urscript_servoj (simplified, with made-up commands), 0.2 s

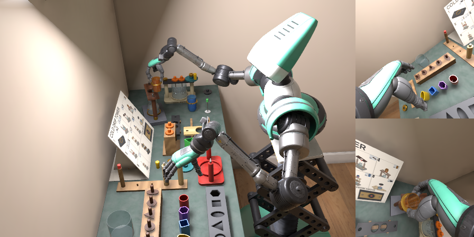R joints 67 42 -17 85 32 -100 25, 611 -407 305, 0 -1 -100, 92 -38 0, 41, tips 16 19 124, 23 75 125, 6 75 125, -10 43 56, -22 42 51. L joints 36 68 4 117 68 -94 24, 471 371 309, 0 0 -100, -100 0 0, 96, tips 15 12 123, 21 -106 124, 4 -106 125, -12 -107 122, -28 -104 102. Torso joints 230. Base. Camera 420 1413 1226, 4 -84 -54, -100 0 -8
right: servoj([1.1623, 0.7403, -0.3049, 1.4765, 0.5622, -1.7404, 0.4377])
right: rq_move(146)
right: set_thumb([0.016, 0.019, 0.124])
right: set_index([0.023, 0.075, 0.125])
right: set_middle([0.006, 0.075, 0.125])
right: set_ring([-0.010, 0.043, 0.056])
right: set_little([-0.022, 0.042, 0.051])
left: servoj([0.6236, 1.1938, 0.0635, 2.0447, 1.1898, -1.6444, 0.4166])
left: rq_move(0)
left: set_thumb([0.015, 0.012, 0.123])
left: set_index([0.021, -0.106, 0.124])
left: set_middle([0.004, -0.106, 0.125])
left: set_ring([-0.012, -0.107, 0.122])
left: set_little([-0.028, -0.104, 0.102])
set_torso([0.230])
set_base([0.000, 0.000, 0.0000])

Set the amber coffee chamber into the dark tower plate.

right: servoj([1.2258, 0.7522, -0.3024, 1.2888, 0.5619, -1.6384, 0.3173])
right: rq_move(186)
right: set_thumb([0.017, 0.035, 0.121])
right: set_index([0.023, 0.066, 0.124])
right: set_middle([0.006, 0.066, 0.123])
right: set_ring([-0.010, 0.043, 0.055])
left: servoj([0.6215, 1.1938, 0.0657, 2.0445, 1.1902, -1.6441, 0.4157])
set_base([0.000, 0.000, -0.0001])
